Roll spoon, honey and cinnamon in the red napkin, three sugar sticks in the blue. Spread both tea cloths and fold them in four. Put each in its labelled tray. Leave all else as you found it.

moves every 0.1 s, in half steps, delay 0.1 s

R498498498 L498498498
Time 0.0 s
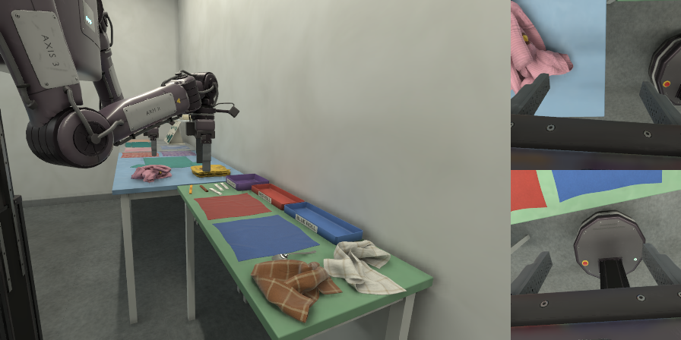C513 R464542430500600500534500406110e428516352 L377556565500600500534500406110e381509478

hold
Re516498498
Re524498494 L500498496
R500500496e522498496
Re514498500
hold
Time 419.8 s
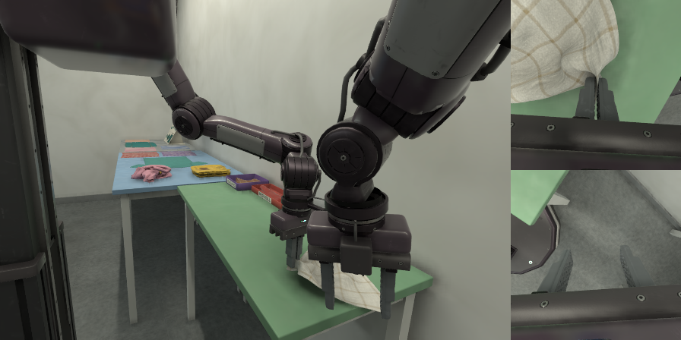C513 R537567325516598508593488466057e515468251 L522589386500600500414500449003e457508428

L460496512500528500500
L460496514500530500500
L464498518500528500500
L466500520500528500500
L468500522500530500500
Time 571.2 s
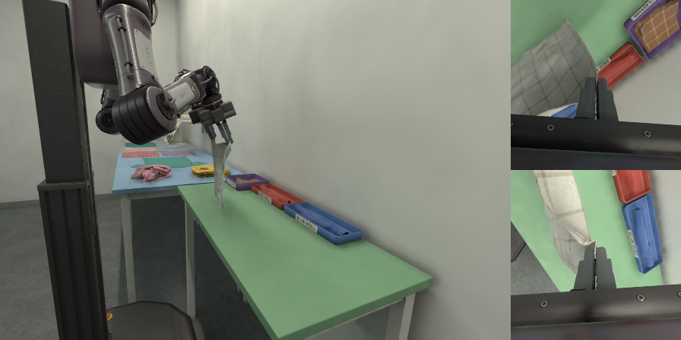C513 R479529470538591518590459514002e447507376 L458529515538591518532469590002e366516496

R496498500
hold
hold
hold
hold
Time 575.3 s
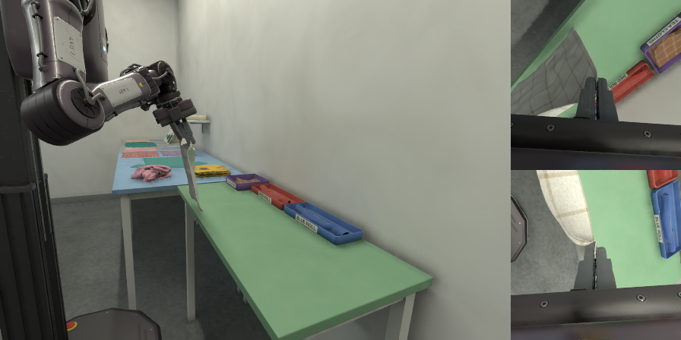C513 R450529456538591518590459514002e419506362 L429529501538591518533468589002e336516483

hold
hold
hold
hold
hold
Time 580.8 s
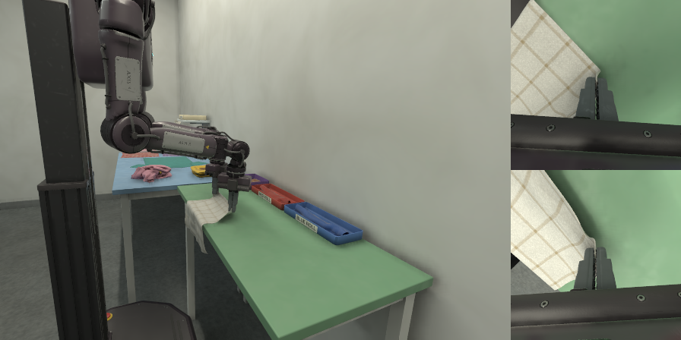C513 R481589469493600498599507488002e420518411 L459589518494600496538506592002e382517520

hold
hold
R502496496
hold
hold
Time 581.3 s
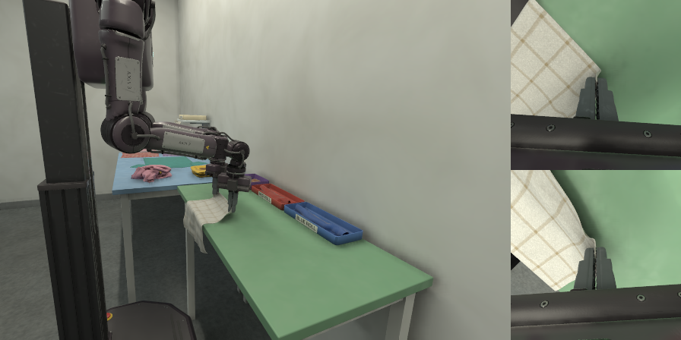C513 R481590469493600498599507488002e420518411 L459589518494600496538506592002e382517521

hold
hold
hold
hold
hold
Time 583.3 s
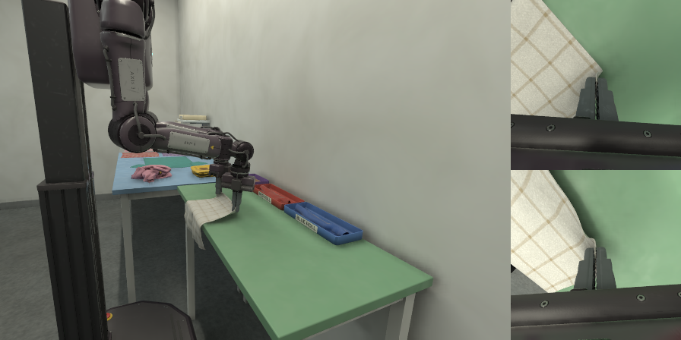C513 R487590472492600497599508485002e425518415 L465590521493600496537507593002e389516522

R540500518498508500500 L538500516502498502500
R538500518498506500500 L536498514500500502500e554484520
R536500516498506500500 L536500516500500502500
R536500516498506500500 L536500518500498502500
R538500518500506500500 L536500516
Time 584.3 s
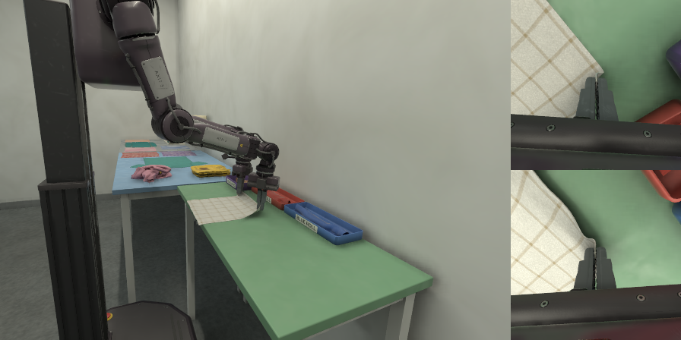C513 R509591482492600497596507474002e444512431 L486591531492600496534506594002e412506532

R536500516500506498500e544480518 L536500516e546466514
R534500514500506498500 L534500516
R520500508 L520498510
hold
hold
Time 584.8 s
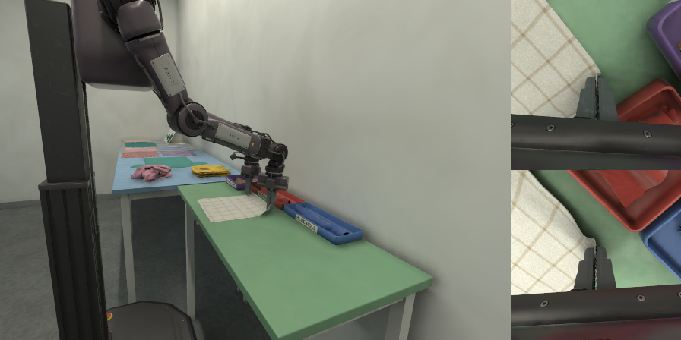C513 R516592486493600497596506471002e451508435 L494592535493600497534505594002e420501534

hold
hold
hold
R502498498 L500500498
R500498496 L498498496
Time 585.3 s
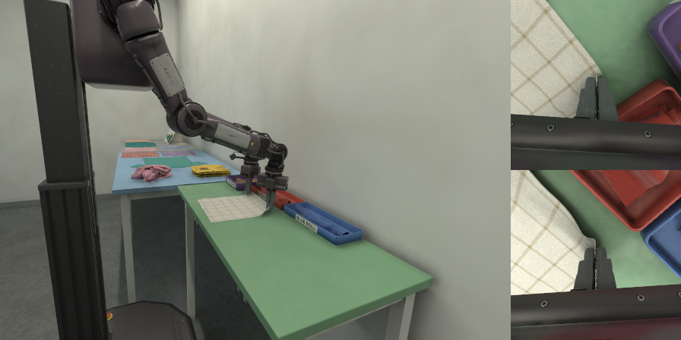C513 R516592486493600497596505471002e451508435 L493592534493600497534505594002e420501534

hold
R498498496
hold
hold
R502500498500500498510 L498500502500498498510
R504500496500500498507 L500500504500498498508
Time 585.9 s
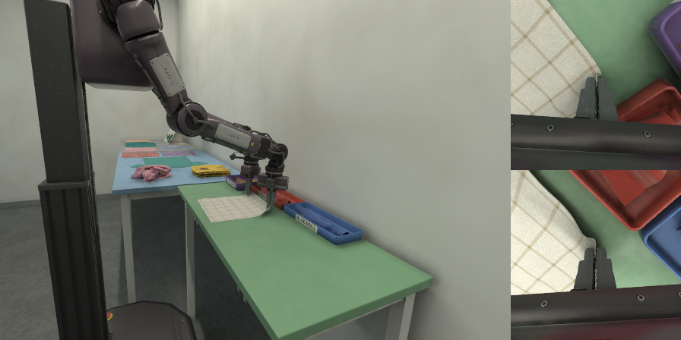C513 R516592485494600497596505471002e451508434 L493592534493600497534505594002e420501534

L498500504
R504500496500500500511 L498498504502500500511
R504500496 L500498504
R504498498502500498510 L500498504500500498506
R502498498 L500498502
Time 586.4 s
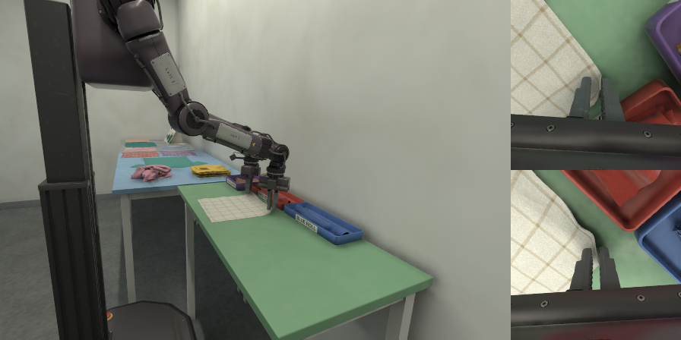C513 R518593485494600497596505471008e452508434 L494592536494600498533504594010e420501534

R500498496500500498514 L498500502500500500512
R502498496
L498498500502500498500
R500500498 L498498500e510490506
L496500502
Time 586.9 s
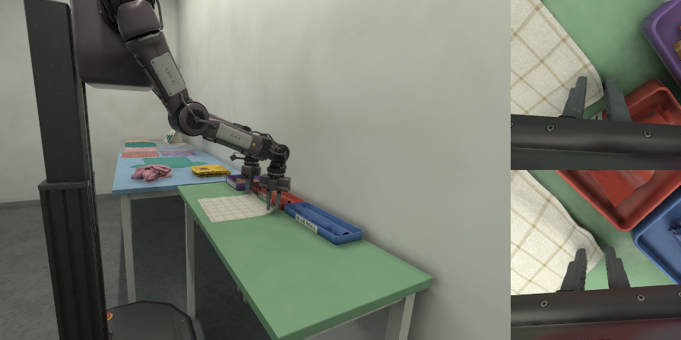C513 R519593485495600498596504471022e452508434 L494593536495600498534503594022e420500535

R500498498
hold
R498498496 L498496500
R498500496 L498498500
R500500494500502500500 L498498502500498500500
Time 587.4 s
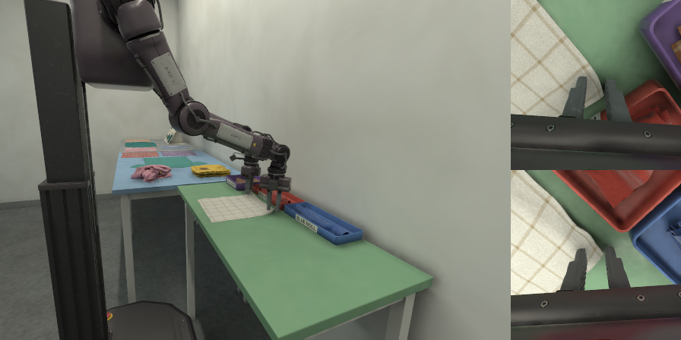C513 R519593484495600498596504471022e453508434 L494593537495600498534503594022e421499536

R504500492502504498500 L496498504500496500500
R504500490502506498500 L496500508500494500500
R504500488500506500500 L494500510500494500500
R508498488500506498500 L494498512500494498500
R508498488500506498500 L494500512502494498500
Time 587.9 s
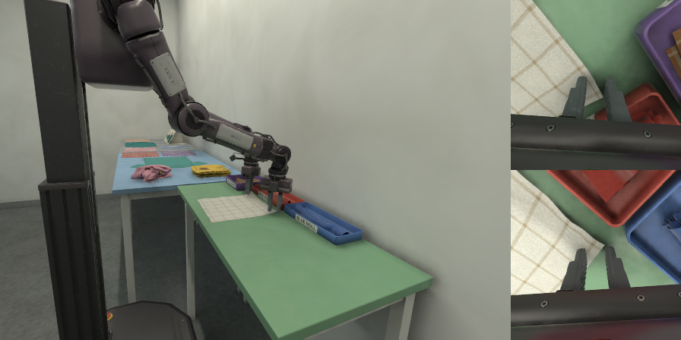C513 R521593482496600498594504467022e453508433 L494593539496600498529503596022e420499537

R504500488500506500500 L494500512502494498500
R504500490500504500500 L496498510500492500500
R504500492500504498500 L496498508500492500500
R502498494500504498503 L498496504502492498503
R498496496 L496496500502486498500
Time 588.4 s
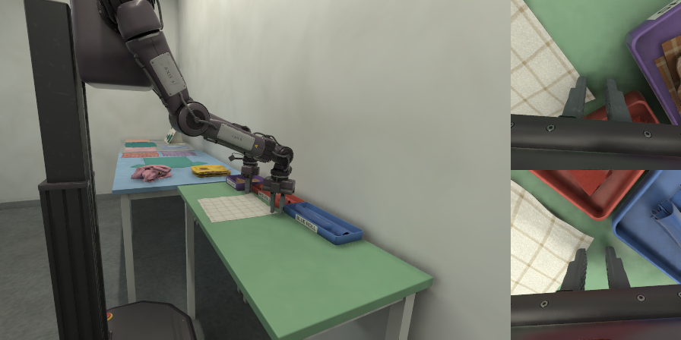C513 R523594480497600498593502462022e453508433 L493594542496600498523502597022e419500538

R496492498500496498504 L494494496500480500504
R494488498502494498500 L492490496500476500500
R492486496502494500506 L492484494502476498500
R490484496500494500500 L492480494502476498500
R490480496500492498500 L490480494500476500504
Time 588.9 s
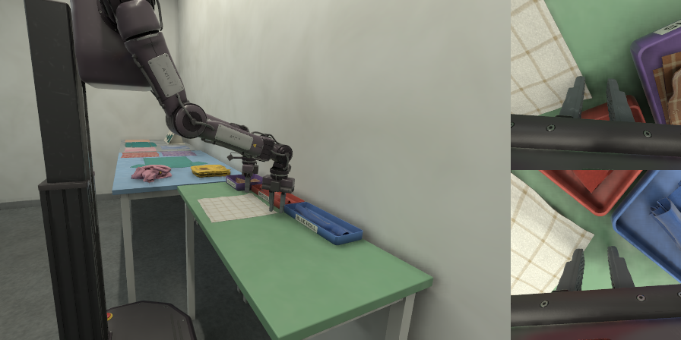C513 R521592479497600499594502466028e450510431 L492591542498600499503501600026e414503537

R490480496500492498500 L490480494500476500500
R488480496502494498504 L490480492502476498500
R486480496502494500500 L488480490502476498500
R486480496500494500500 L488480490500476500504
R486482496500494498500 L488482490500476500500
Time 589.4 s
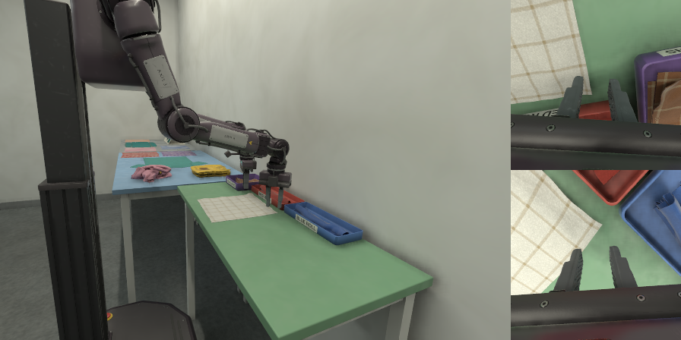C513 R519586479499600500596501472032e446513427 L489586540499600499479500598034e409507534

R486484496500494498504 L488484490502476500500
R486488496502494500500 L488488490502474500500
R486492496502492500500 L488492490500474498504
R484496496500490500500 L490496490500472498500
R484498496500488500503 L490498490500468500500
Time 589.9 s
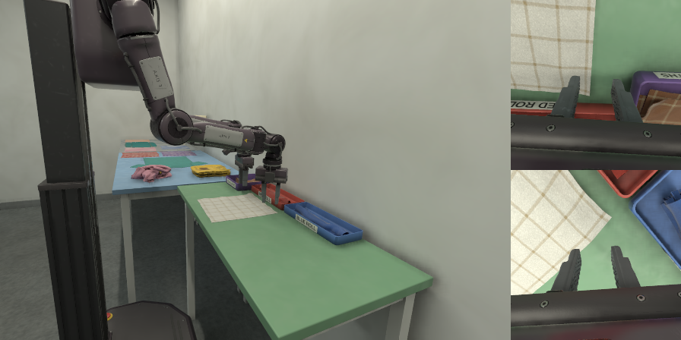C513 R515583478500600500598500479036e442514424 L487583538500600500456500590038e404511530

R486500498500486500500 L488498488500464500500
R484500498500484500500 L488498488500464500500
R482500496500484500500 L488500488500464500500
R482498496500486500500 L488500488500464500503
R482498498500486500500 L488498486500464500500
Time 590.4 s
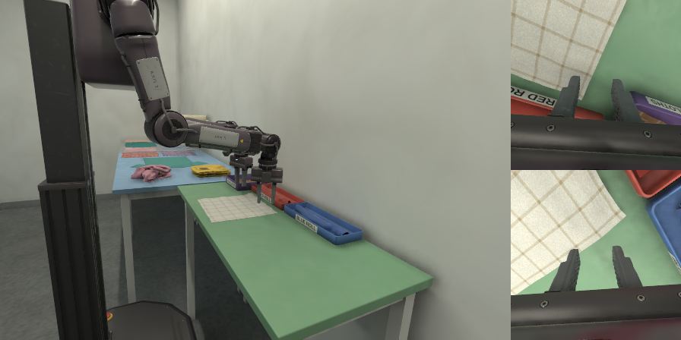C513 R511583477500600500600500493039e440515422 L484583535500600500428500569038e400513525

R482500498500486500503 L488498486502464500505
R482500498500486500500 L488500486502466500500
R480500498500486500505 L486500484500466500500
R478500496500486500500 L486500484500464500500
R478500496500486500500 L486500484500464500500
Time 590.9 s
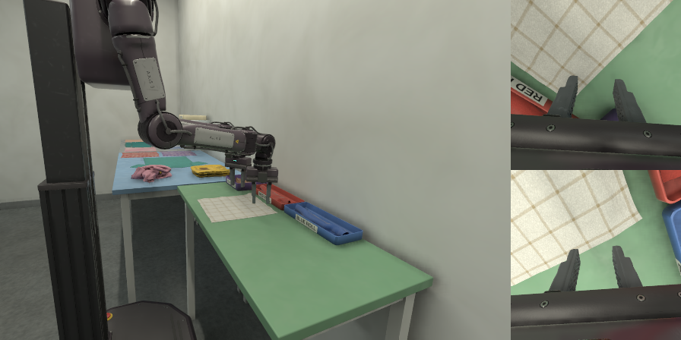C513 R506584477500600500600500506044e436516419 L481584531500600500409500541043e395515521

R478500498500486500500 L488500484500466500500
R478500498500484500500 L488500484500466500503
R478502498500484500500 L486502482500464500500
R476502498502486500504 L484502482500464500505
R474502498502486500500 L486502482500464500500
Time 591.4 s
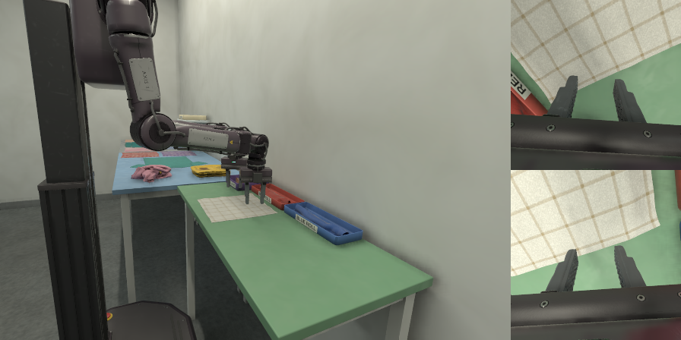C513 R500584477500600500598500521044e433517416 L478584527500600500400500507048e390517517

R476502498500486500505 L486502480500464500500
R476504498500486500500 L484502480500466500500
R474502498500486500500 L486504480500466500500
R472504498500486500500 L486504480500464500500
R476504500500486500500 L486504482500466500503
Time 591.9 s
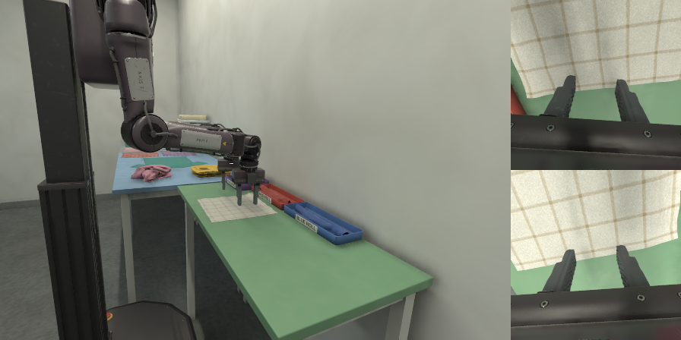C513 R493585476500600500594500534049e429518413 L474585521500600500404500473048e385518514

R484502500 L490502488500480500500
hold
hold
R500498500
hold
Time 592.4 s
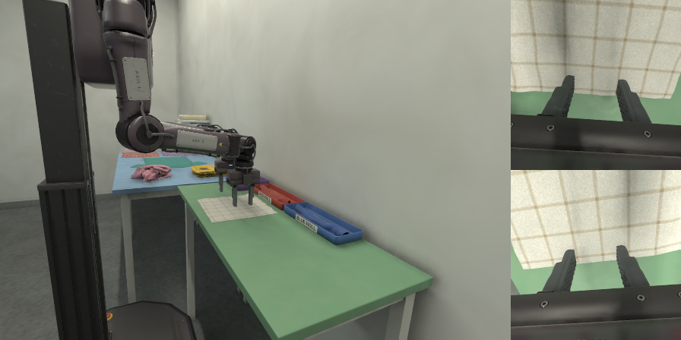C513 R491586476500600500592500538049e428518412 L473586519500600500408500461051e384518514

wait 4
R498498500
hold
hold
hold
R500508502500498500504 L498508500500500500503
R500518502500498500506 L498518502502498500505
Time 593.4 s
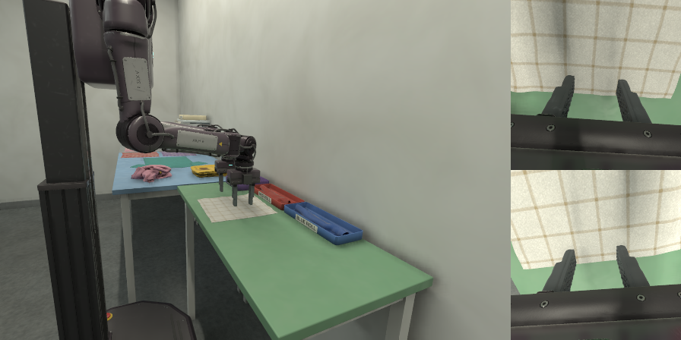C513 R491586477499600500592500539049e429518412 L473587519500600499408500461051e384518514

R502522502 L498522502
R502522502500498498509 L498522502500498500507
R500520504 L498520502
R500520502 L498518500
R500516502 L500516500
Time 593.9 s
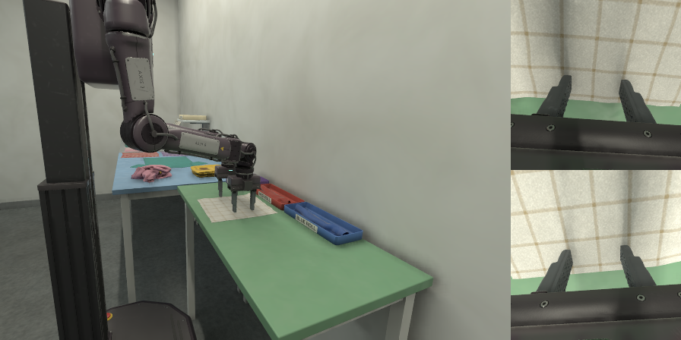C513 R491593478500600500592500540058e431518413 L473593520500600500408500460058e385518515

R500512500 L500514500
R500510500 L500510500
R498510498 L498510498
hold
hold
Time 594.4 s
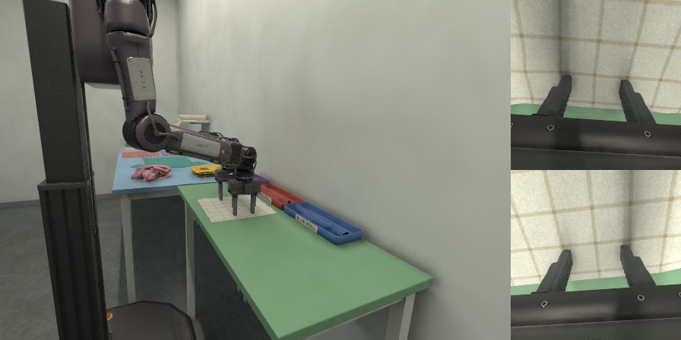C513 R492595478500600500592500540058e432517414 L473595520500600500408500460058e386517516

hold
R498504498500500502494 L498504498500498500494
hold
R498504498500500500500
hold
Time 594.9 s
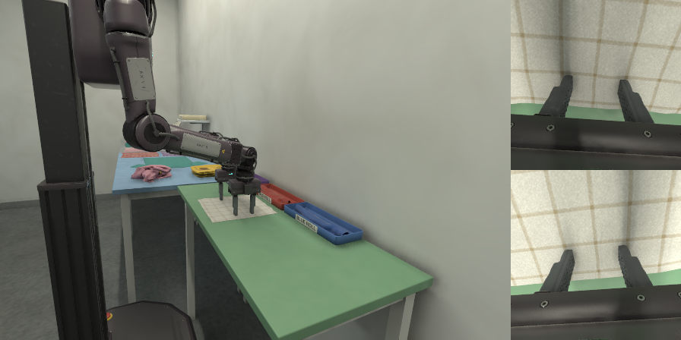C513 R492595478500600500592500540052e432517414 L473595520500600500409500459052e386517516

L496504500
hold
R498504498500500500493 L496504500500502500493
hold
L496504498500500500500
hold
R498504498500500500493 L498504498500500500493
